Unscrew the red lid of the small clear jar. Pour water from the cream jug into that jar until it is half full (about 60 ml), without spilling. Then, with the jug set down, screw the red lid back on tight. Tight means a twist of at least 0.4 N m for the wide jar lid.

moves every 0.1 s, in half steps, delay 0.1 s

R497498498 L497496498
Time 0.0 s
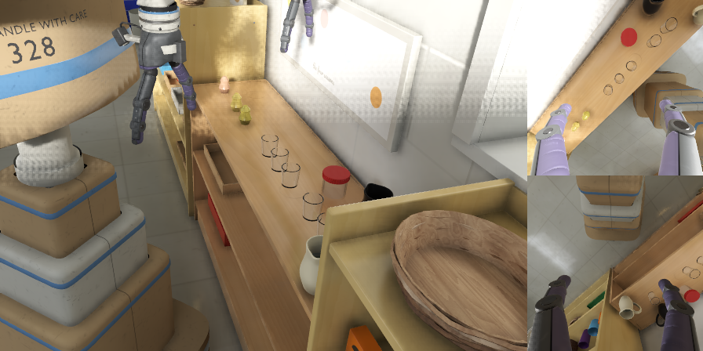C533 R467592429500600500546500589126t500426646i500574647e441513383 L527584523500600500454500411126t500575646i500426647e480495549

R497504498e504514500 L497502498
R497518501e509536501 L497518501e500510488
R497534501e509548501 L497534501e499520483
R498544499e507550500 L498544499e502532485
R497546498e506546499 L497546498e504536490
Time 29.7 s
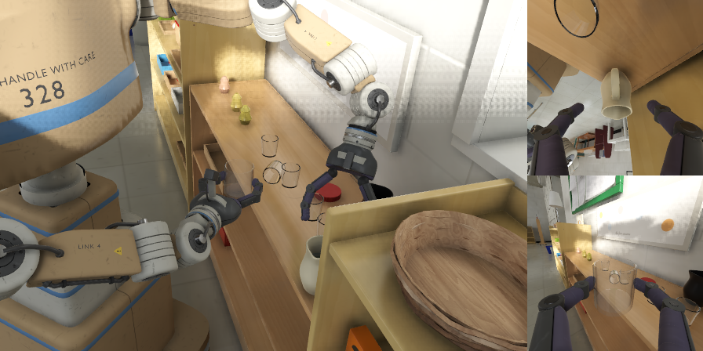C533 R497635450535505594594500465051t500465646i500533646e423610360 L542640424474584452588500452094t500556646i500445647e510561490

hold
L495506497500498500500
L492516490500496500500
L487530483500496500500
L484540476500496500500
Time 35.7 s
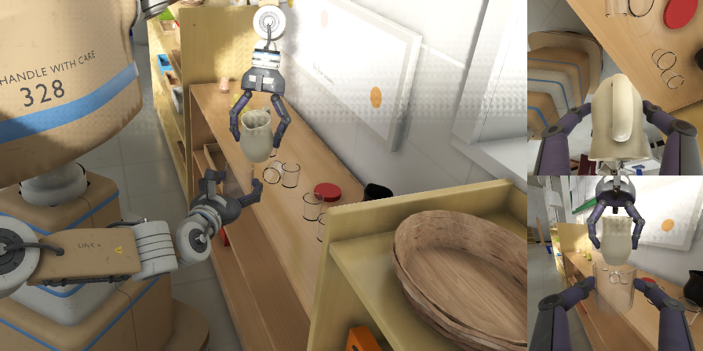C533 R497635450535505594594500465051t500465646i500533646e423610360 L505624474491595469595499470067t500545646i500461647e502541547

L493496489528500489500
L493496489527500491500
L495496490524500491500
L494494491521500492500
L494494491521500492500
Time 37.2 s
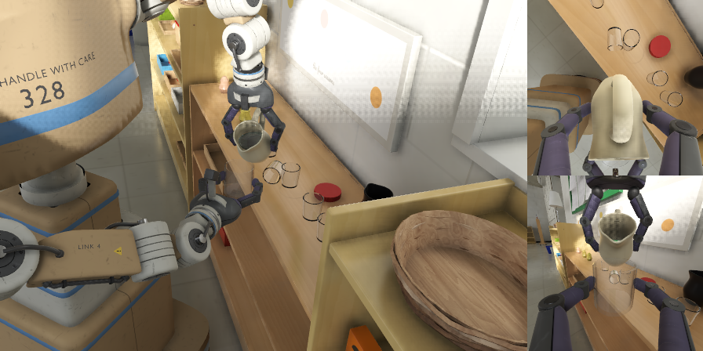C533 R497635450535505594594500465051t500465646i500533646e423610360 L503624470508598515595497469067t500545646i500461647e505527504

hold
L498494499501500498500
L499496497
hold
hold
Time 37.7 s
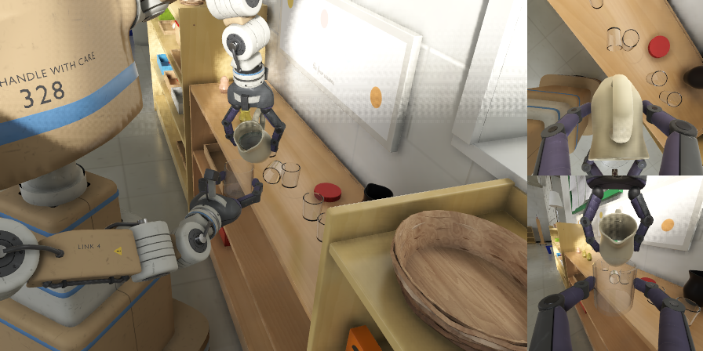C533 R497635450535505594594500465051t500465646i500533646e423610360 L504624470509598516595496469067t500545646i500461647e505527504

hold
hold
Rt500525493i500462486
hold
hold
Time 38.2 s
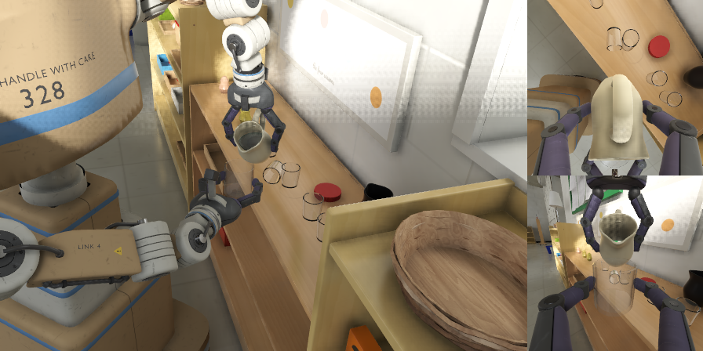C533 R497635450535505594594500465051t500465646i500533646e423610360 L504624470509598516595496469067t500545646i500461647e505527504

hold
hold
hold
L497494498503500499500
L497494498504500498500
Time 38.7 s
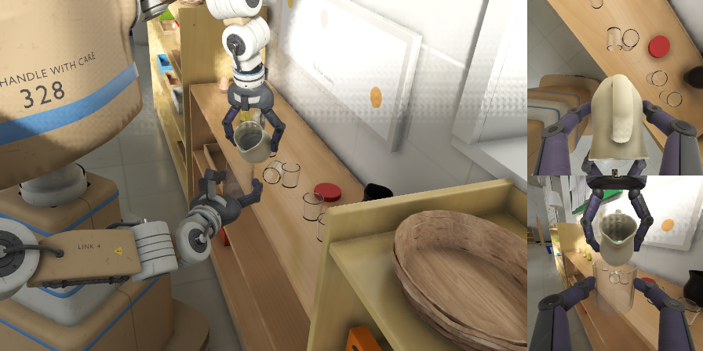C533 R497635450535505594594500465051t500465646i500533646e423610360 L504624470509598516595496469067t500545646i500461647e505527504

L497494498505502496500
L497492498508502495500
L497492498509500496500
L498492496509500496500
L496494495508502495500
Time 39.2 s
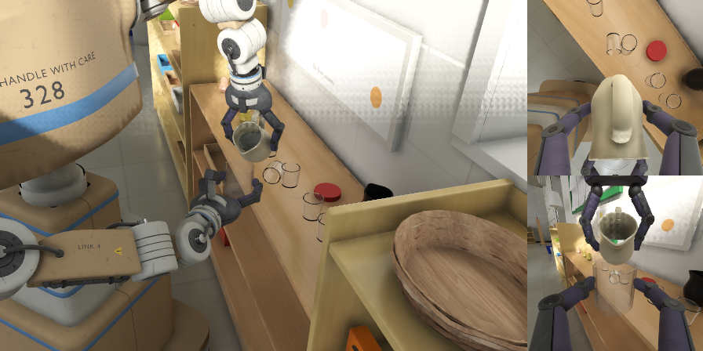C533 R497635450535505594594500465051t500465646i500533646e423610360 L503624469512597522595496468067t500545646i500461647e504526498

L495494497508502495500e487494471
L497494498508500495500e484490469
L497492498507500497500
L497492498506500499500e486490480
L498494499506500499500e488492481
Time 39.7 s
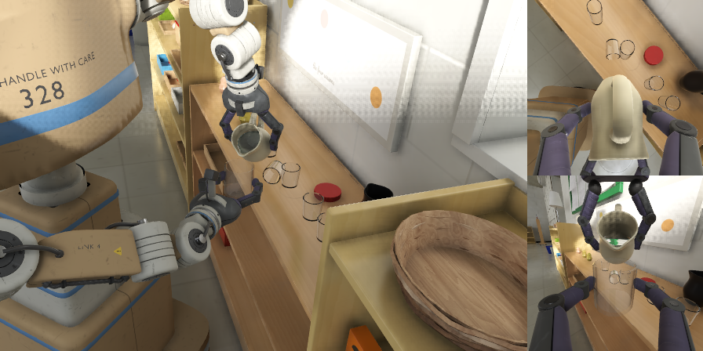C533 R497635449535505594594500465051t500465646i500533646e423610360 L503623469515595528594495467067t500545646i500461647e501524491

L498494499504500498500e492498483
L497494501504500498500
L497494501504500498500
L498494499506500499500
L497494498506500499500
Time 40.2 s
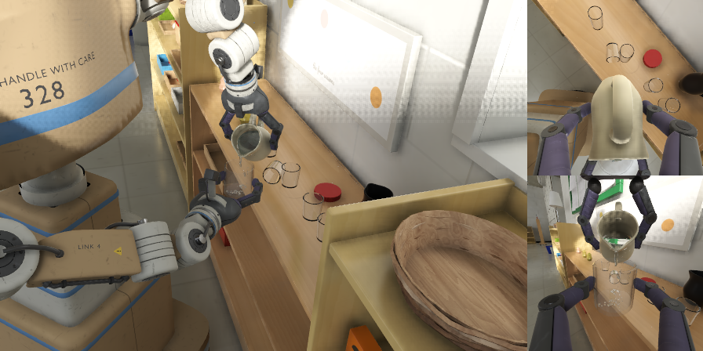C533 R497635450535505594594500465051t500465646i500533646e423610360 L503623469517593533594495467067t500545646i500461647e498523487

L497494498504500498500
L497494501504500498500
L497494501506500499500
L497494501506500499500
L497494498505500496500
